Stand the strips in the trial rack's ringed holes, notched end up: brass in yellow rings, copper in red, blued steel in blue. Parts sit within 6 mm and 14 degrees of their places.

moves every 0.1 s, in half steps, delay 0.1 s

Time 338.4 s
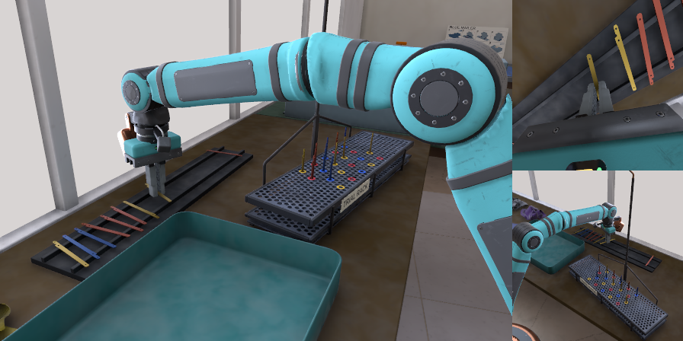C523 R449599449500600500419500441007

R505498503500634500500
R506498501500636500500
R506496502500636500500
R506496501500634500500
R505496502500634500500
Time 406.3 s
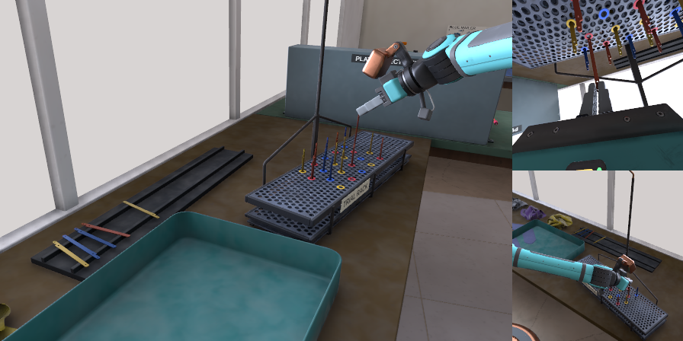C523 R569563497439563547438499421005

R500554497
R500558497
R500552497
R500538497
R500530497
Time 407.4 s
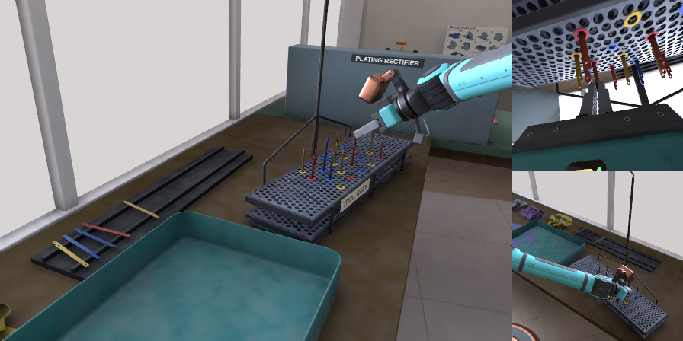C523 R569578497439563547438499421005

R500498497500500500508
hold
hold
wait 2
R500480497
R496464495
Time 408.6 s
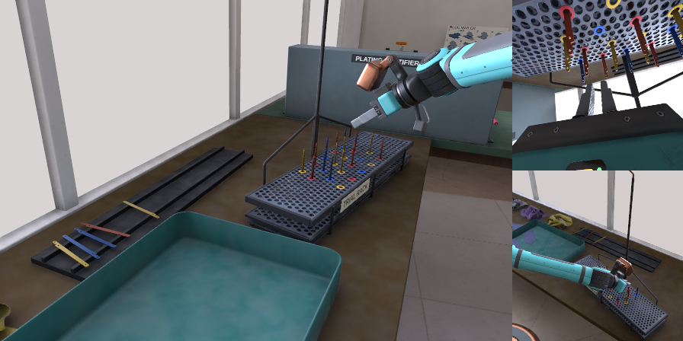C523 R565568493439564546441501419013

R383466392504480488500
R378478391498480487500
R373486393496480486500
R369496398492482486500
R367502401490484485500
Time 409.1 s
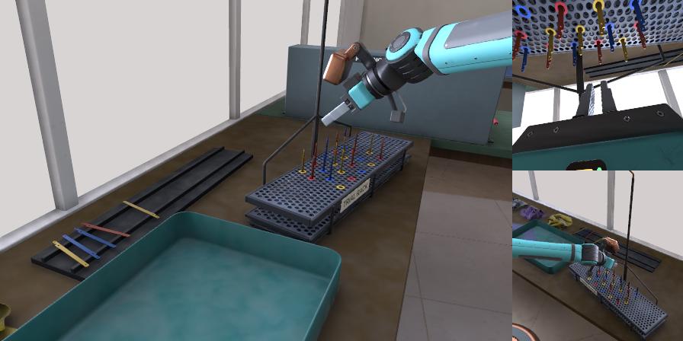C523 R541562472440570538452507412013

R364510405487488484500
R363516408485490483500
R363524411483492481500
R362528414483494481500
R363532417482496479500
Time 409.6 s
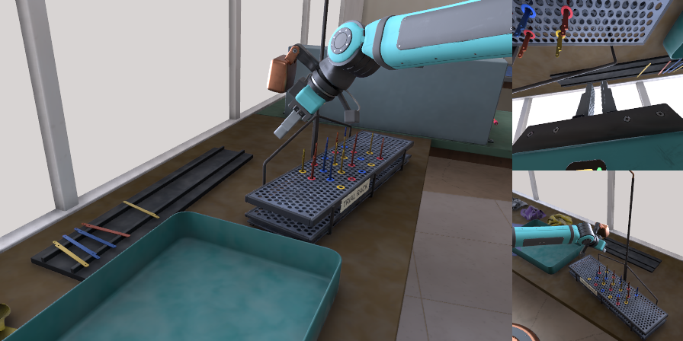C523 R513565453446580527461504408013

R362536418483498479500
R362538422484502476500
R363540422484504476500
R365540423483506474500
R364540424483506475500
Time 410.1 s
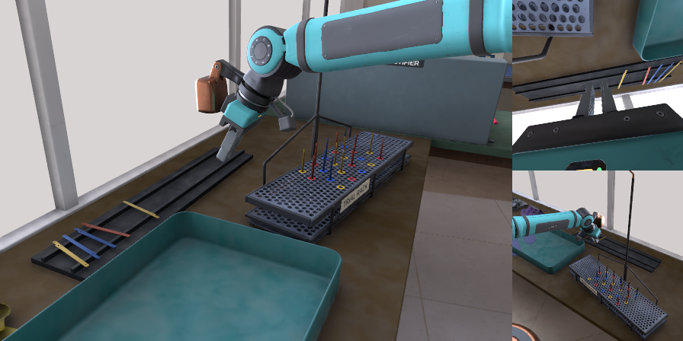C523 R484573436461590516461500408013

R366542427485508474500
R367544427484510474500
R368544428486510474500
R369546430487512473500
R375548433488512472500
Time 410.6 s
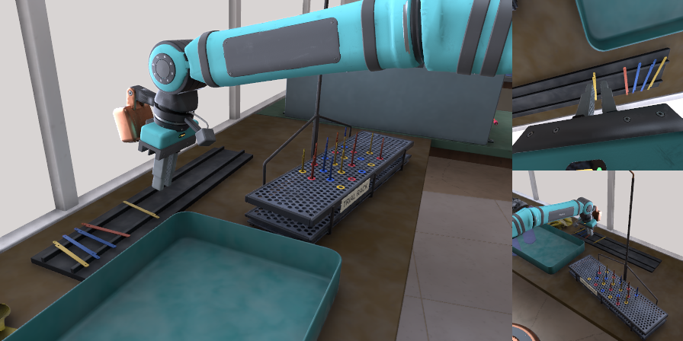C523 R455582421480598507455497411013

R384550437489512474500
R406548449491510480500
R431544459494508485500
R457532474495504491500
R477522486
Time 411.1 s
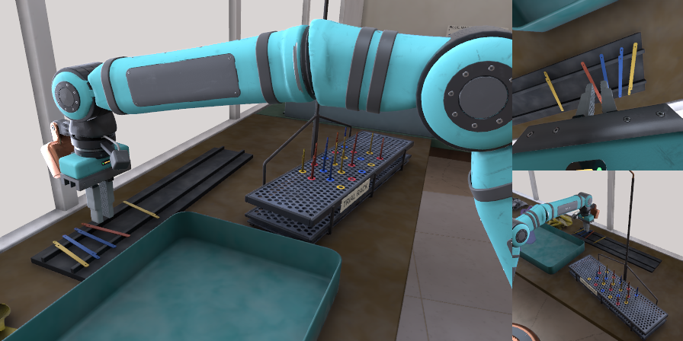C523 R432593409498600501448500414013

hold
R499504498500500500500
hold
hold
hold
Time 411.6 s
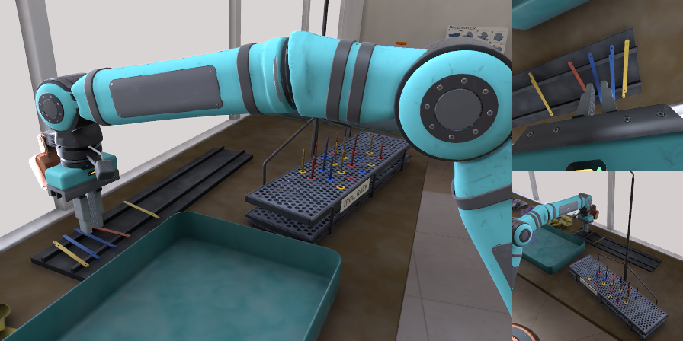C523 R429596407500600500448500415013

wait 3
R506496501
hold
hold
R503496501
hold
hold
R503512501
R501524502
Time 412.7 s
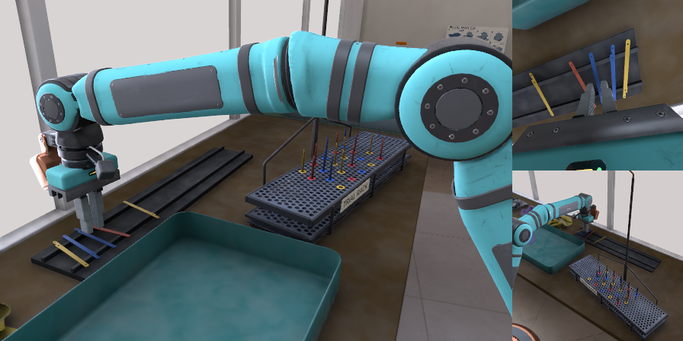C523 R429596407500600500448500415013

R501532502
R500528500
R502518499
hold
hold
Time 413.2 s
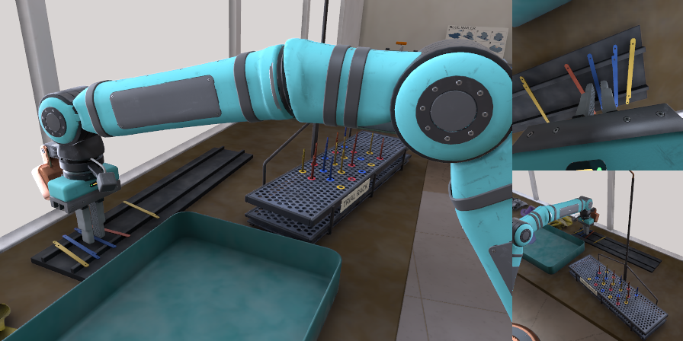C523 R429602407500600500448500415013

hold
hold
R503496501500500500497
hold
R503496501500500500497
hold
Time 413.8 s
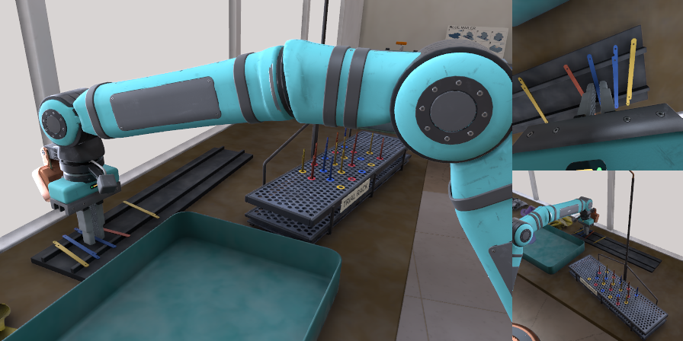C523 R429602407500600500448500415010

hold
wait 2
R502496499500500500496
hold
hold
R504488502500506500508
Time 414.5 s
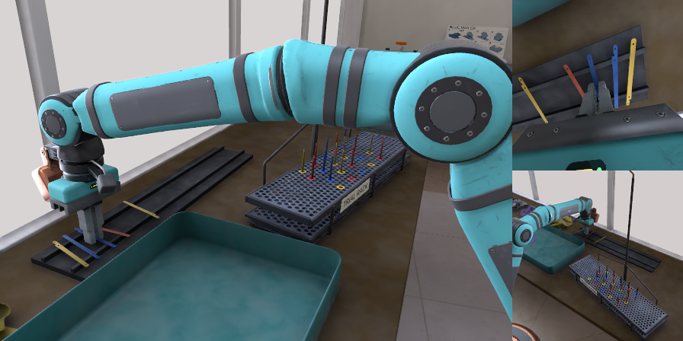C523 R429602407500600500448500415006

R506480506500514500500
R511476514500536500500
R515480523498560501500
R522488536500588500508
R524492545500608500500
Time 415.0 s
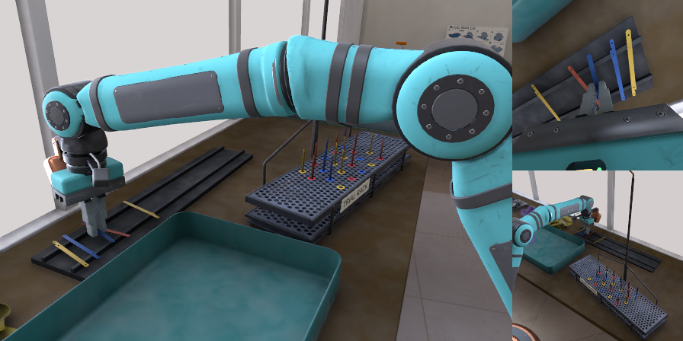C523 R430599410500600500429500430007

R528496550500620500500
R528496550500624500500
R529496552500626500500
R529496552500628500500
R530496552502628500500
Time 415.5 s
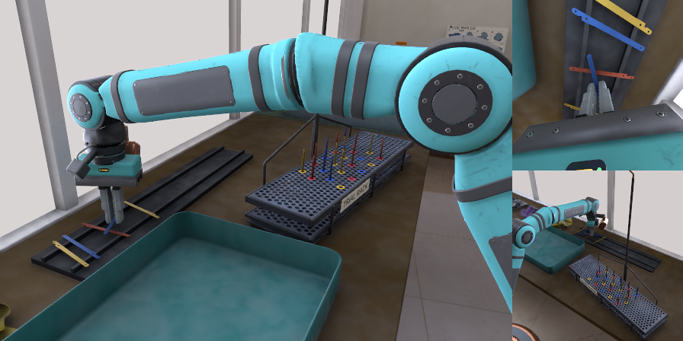C523 R436599420500600499400500510007

R530496551502628500500
R529496551500628500500
R528498551500628500500
R529498552499628499500
R529498551498626499500
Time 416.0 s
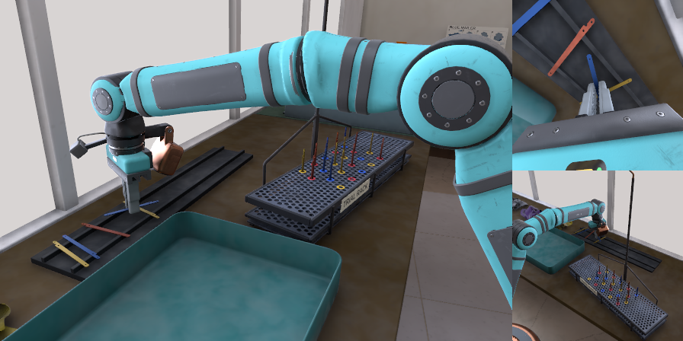C523 R441599431500600500449500586007

R528496549500618500500
R526498544500606500500
R519504534500586500500
R516510525500564500500
R511514514500538500500
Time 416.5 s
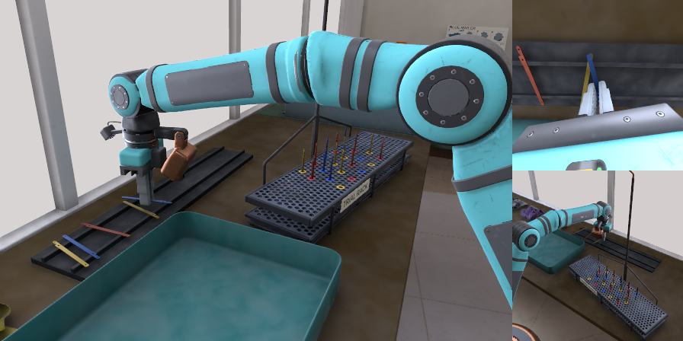C523 R446600441500600500524500597007

R506514507500518500500
hold
R503504501500502500500
hold
hold
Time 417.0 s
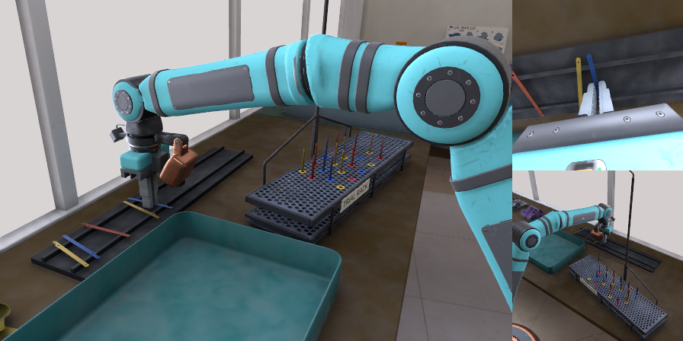C523 R447602442500600500536500593007

hold
R502496499500500500510
R502496499500500500506
hold
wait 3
R502484499
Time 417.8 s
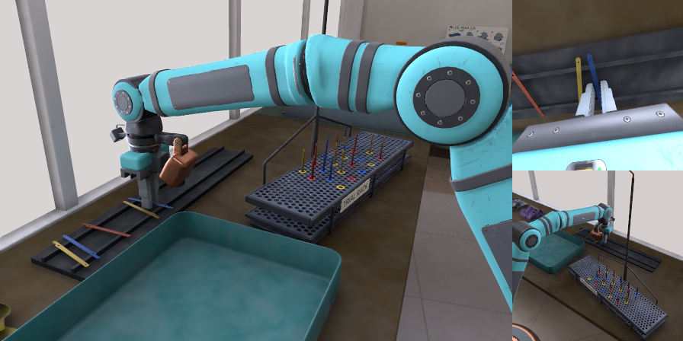C523 R447602442500600500536500593013

R504470499501500502500
R511460496504500511500
R522460491508500521500
R539470485514500537500
R550480479519500549500
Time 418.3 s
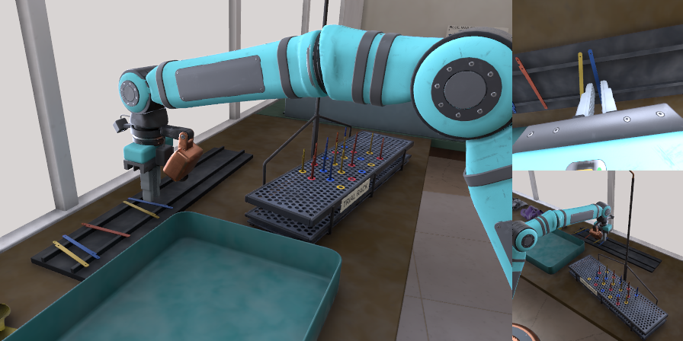C523 R448597441493600503536500593013

R553488477519500550500
R547492482517502545500
R534496489512502532500
R521498494508500521500
R511498496
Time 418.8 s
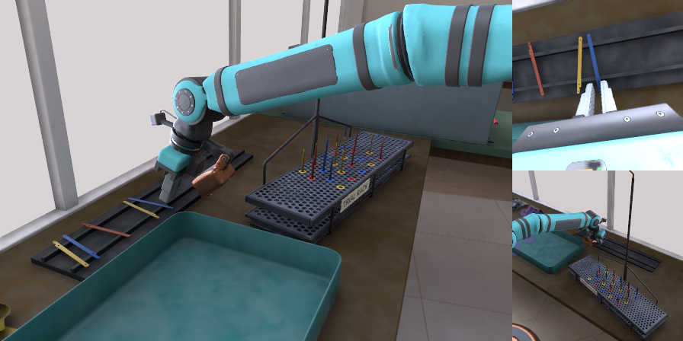C523 R457595438463592514536500593013

hold
R504496499501500502500
hold
hold
hold
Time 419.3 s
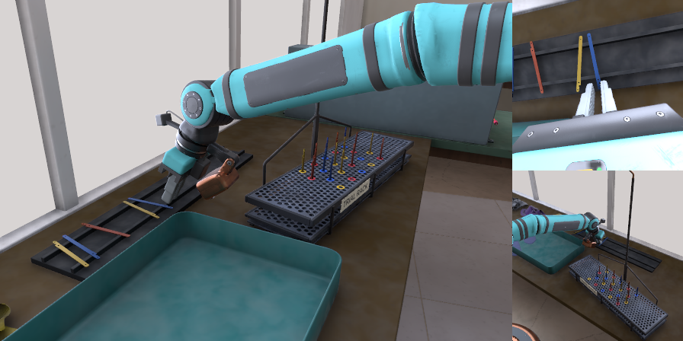C523 R458595437460591515536500593013

R502512499
R502526499
R503532501
R503528501
R502516499
hold
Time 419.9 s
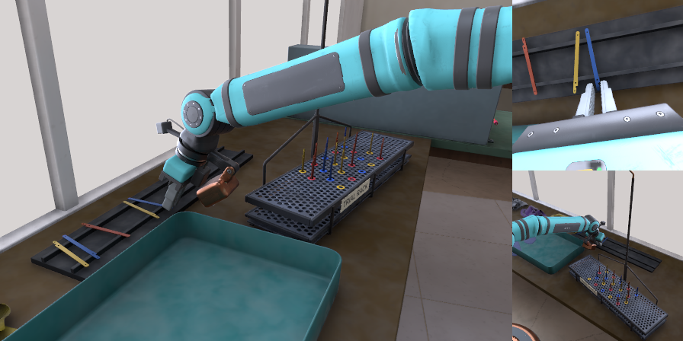C523 R458600437460591515536500593013

R502500499
hold
hold
R502496499500500500497
R502496499500500500496
hold
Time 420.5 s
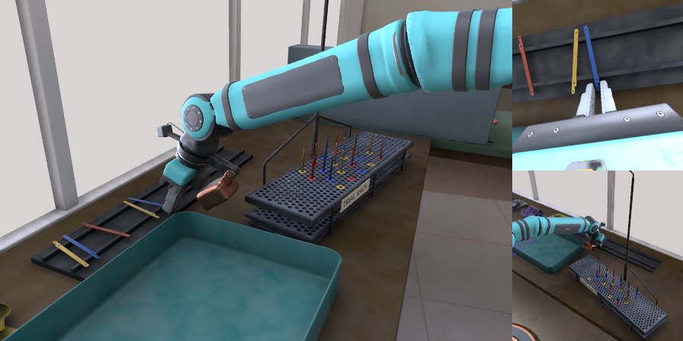C523 R458601437460591515536500593008

R502498499500500500497
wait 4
R502498499500500500508
R502496499
R502482499
R506464500502498499500
R520440507508490499500
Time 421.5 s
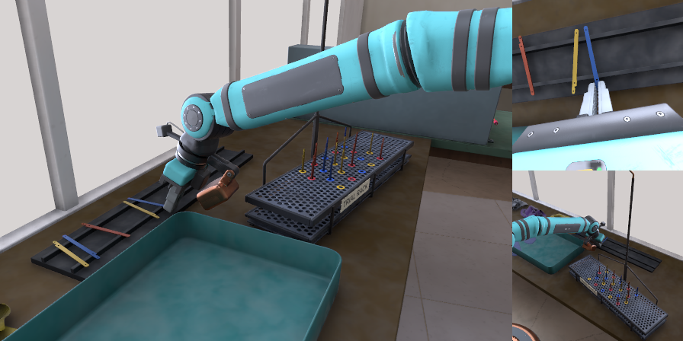C523 R458601437461591515536500593005

R542424514516476498500
R572410527528458496500
R598404538540440493500
R619402546551430491500
R629406551557424491500
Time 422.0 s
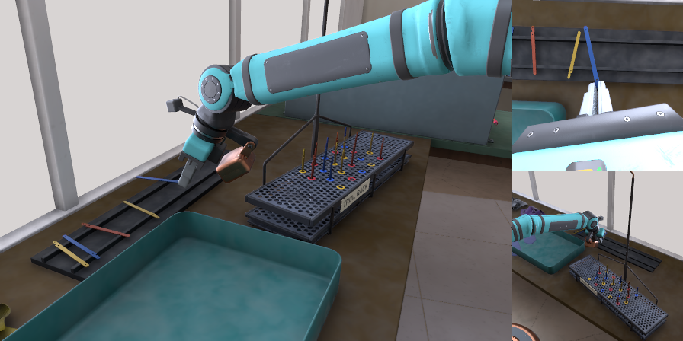C523 R468586441459589519515486598005

R635412556562424491500
R638418558563424490500
R637426560565428490500
R633430557564430490500
R629436554565436490500
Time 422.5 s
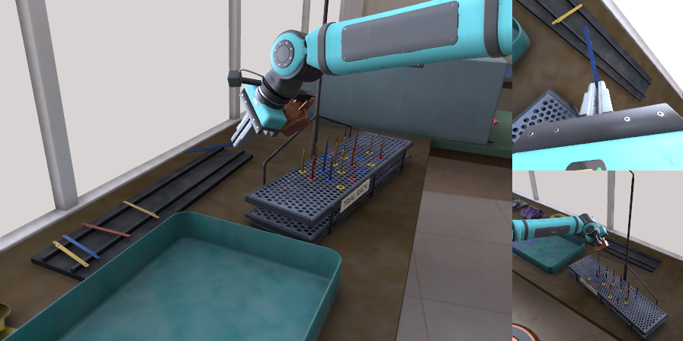C523 R496568453450581531463447576005

R624438553564442488500
R621442552563446487500
R618444552563448486500
R617448549565450484500
R616450549566452482500
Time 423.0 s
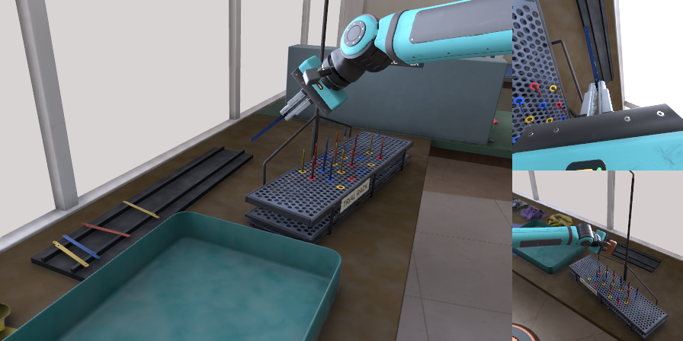C523 R522555464440568541435428524005

R614452547566454482500
R614456547568454480500
R614460548570454476500
R613464547573456472500
R613472545576456469500
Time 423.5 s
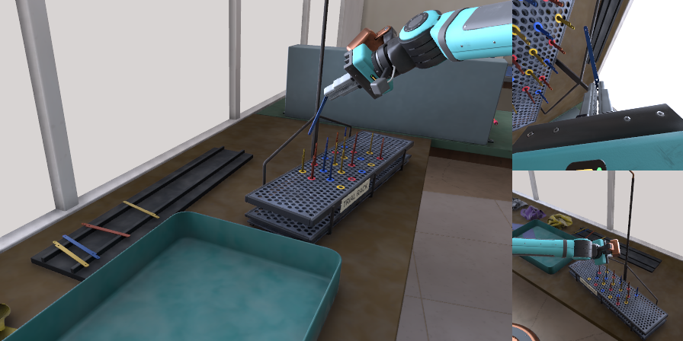C523 R546546475432555549427440466005

R609480543577458465500
R597494538571462466500
R580510531561470468500
R553532521543480478500
R531552510525488486500
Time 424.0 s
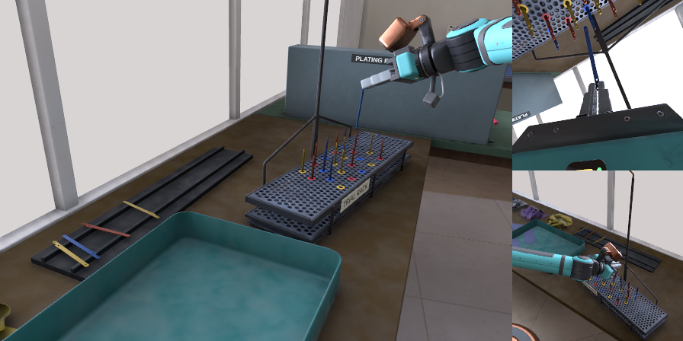C523 R567543484429544554435486426005

R513570503
R504578499
R500568497
R500548497
R500526497
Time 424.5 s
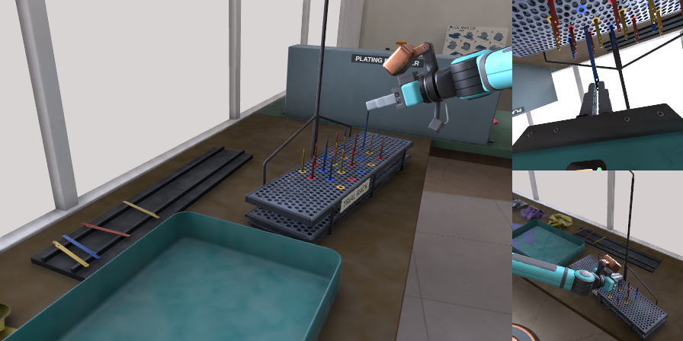C523 R571557486428543555438498422005

hold
hold
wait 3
R499498496
R498498494
hold
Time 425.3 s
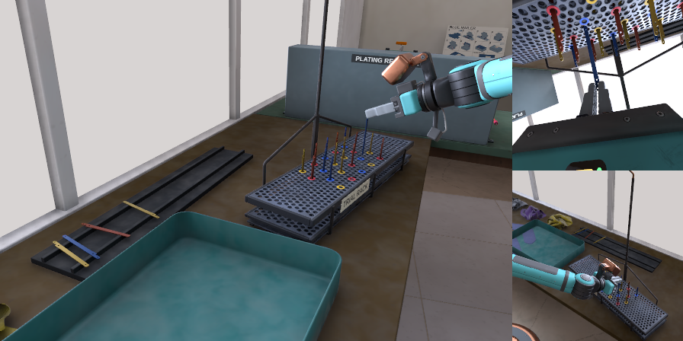C523 R571560485429543555438498422005

hold
hold
R499504498503500500500
R499510498504500499500
R499518498
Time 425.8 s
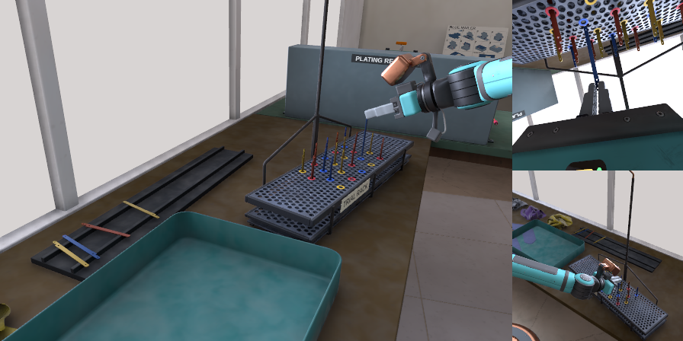C523 R571561485429542556438499421005

R499522498
R499538498
R500552497
R500560497
R500554497
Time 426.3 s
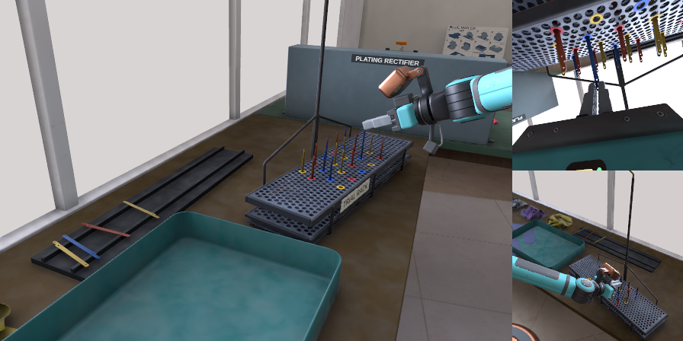C523 R570569485429542556438500422005

R500542497
R500530497
R500516497
hold
hold
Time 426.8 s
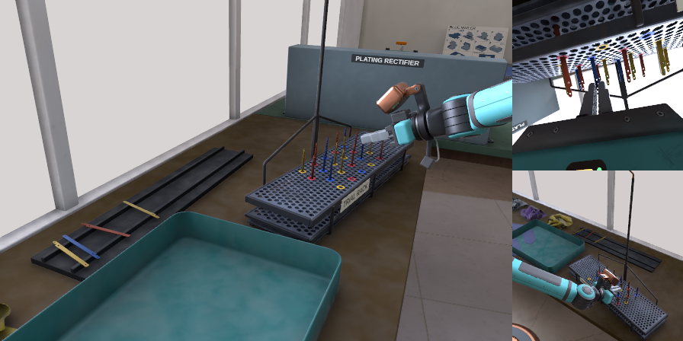C523 R571577485429542556438500421005

hold
R500498497500500500510
R500498497500500500508
hold
hold
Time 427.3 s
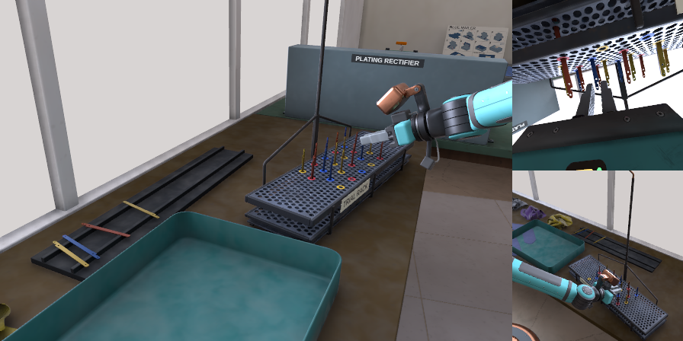C523 R571577485429542556438500422013

hold
hold
R499480498
R496464495502498499500
R482448486502496499500
R459440474500492497500
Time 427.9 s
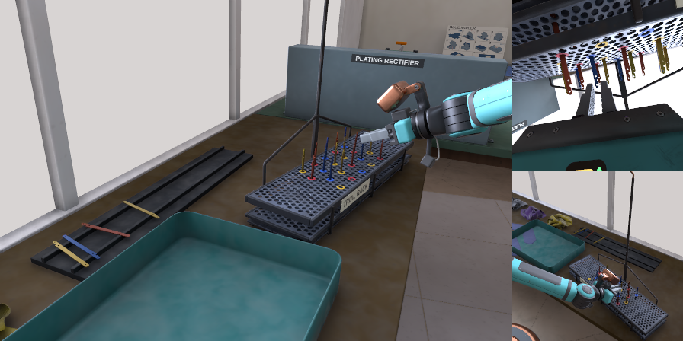C523 R570575485429542556438500421013

R422442454498484494500
R390448438497478490500
R367458426496474488500
R357470420497474488500
R352480417494474487500
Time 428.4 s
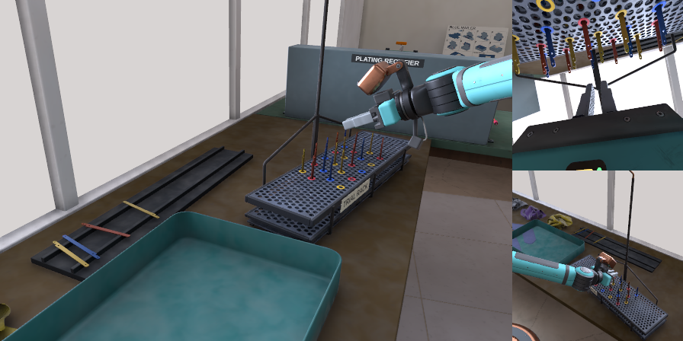C523 R554564476425547547447502415013

R350490415494474485500
R350498416493476481500
R350506418491476480500
R350516421489480479500
R351524423488482475500
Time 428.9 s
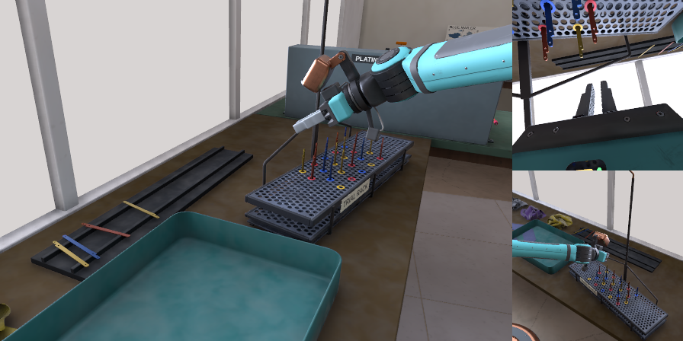C523 R523563459425558531463503407013

R354530425486484473500
R355534426485486469500
R356540427484490467500
R357542429484492465500
R358544428484496463500
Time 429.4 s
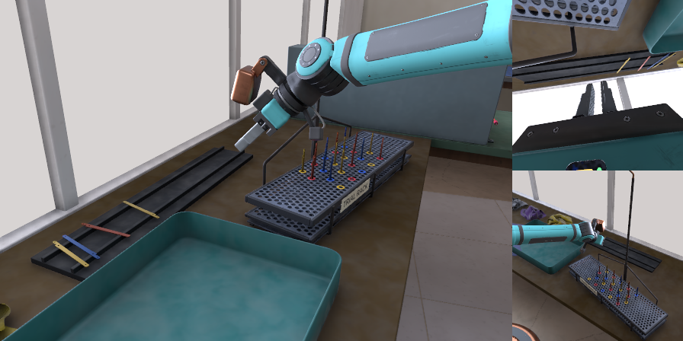C523 R492569444436575517474500403013

R360546431484498461500
R361548432483502459500
R363548434485504458500
R365550434486506456500
R368550434488510456500
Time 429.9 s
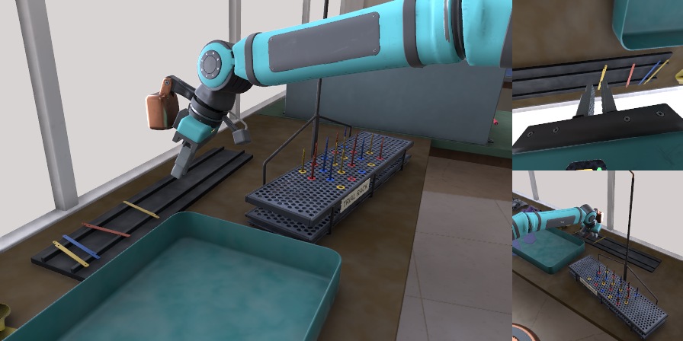C523 R462580430460592507474496404013

R374552438489512455500
R383552444491512457500
R405548455494510464500
R429544466496508472500
R458532479498506482500
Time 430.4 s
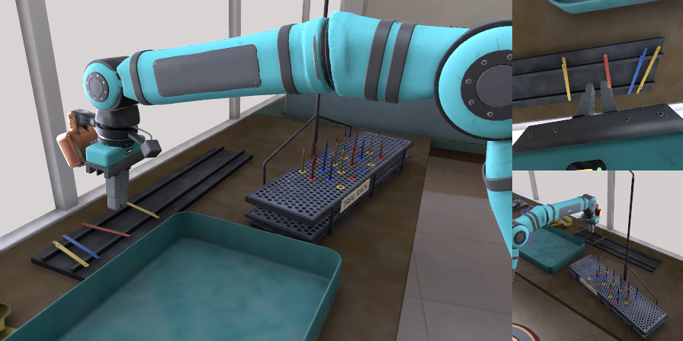C523 R435591418492600501466499406013

R478522487
R491512495
hold
hold
hold
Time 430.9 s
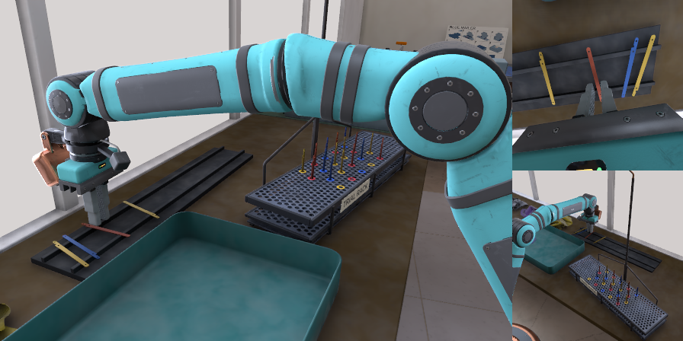C523 R429596415500600501463501407013

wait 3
R505496502
hold
hold
R503496501
hold
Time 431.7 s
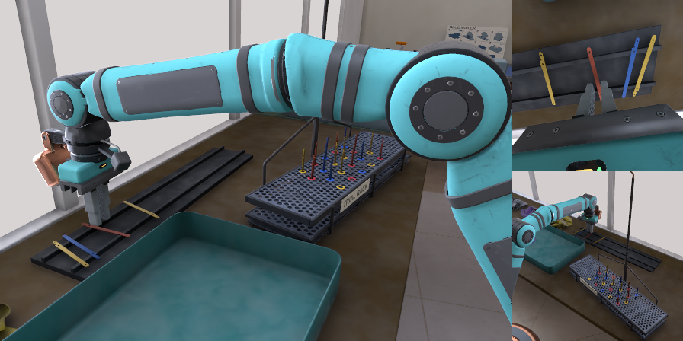C523 R430596415500600501463500407013

hold
R503510501
R503524501
R503530501
R502526499
R502516499
hold
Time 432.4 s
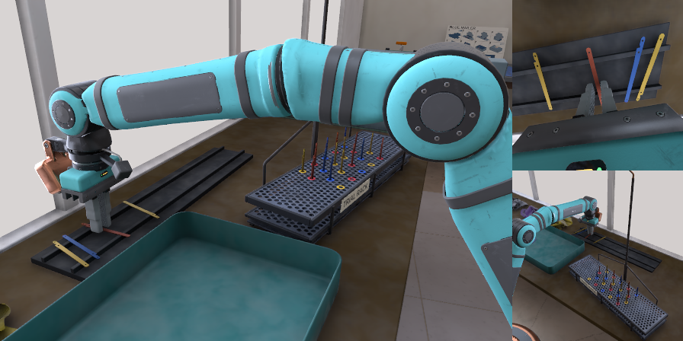C523 R430601415500600501463500407013

hold
hold
hold
R502496499500500500497
R502496499500500500496
hold
